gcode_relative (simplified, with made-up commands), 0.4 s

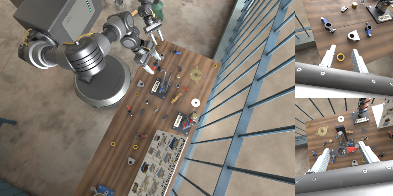R 546 -43 1101, 57 0 -82, 0 -100 0, 72. L 456 245 822, 65 -40 -65, -53 -85 0, 41. Base. Camera 685 -430 2016, -11 23 -97, 91 42 0

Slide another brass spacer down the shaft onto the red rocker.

T1 G91 G1 X38.2 Y-1.1 Z-5.6 A0.0 B0.0 C0.0 S68.9
T2 G91 G1 X-0.6 Y0.8 Z-28.3 A-0.2 B-0.6 C0.0 S40.8
